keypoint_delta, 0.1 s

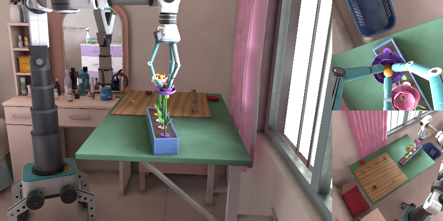R 3 222 1070, -1 100 0, -61 -1 79, 18, tips 0 -14 199, 14 8 199, -13 8 199. Base. Camera 1253, 0 28 96, 100 -2 0

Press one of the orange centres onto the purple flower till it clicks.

R500500500504500495496500505t500496500i503502500m497501500 B500500500
